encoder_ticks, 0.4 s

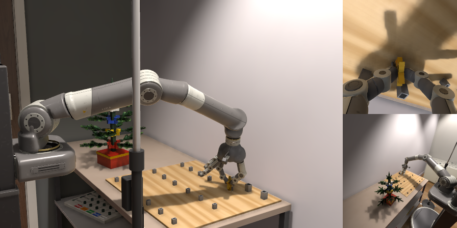R joints 27 68 27 54 -36 69 -149, 792 -147 817, 10 17 -98, -52 85 9, 5, tips 0 -15 176, 30 118 162, 0 14 178, -30 124 158. Torso joints 738. Base. Camera -204 -1408 1436, 48 85 -21, 87 -49 1
2360,2824,2357,2662,1643,2829,355,5,0,-15,176,30,118,162,0,14,178,-30,124,158,738,0,0,2048

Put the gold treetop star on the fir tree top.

2361,2796,2358,2666,1642,2857,346,0,0,4,166,30,110,169,0,-17,162,-30,111,167,738,0,0,2048
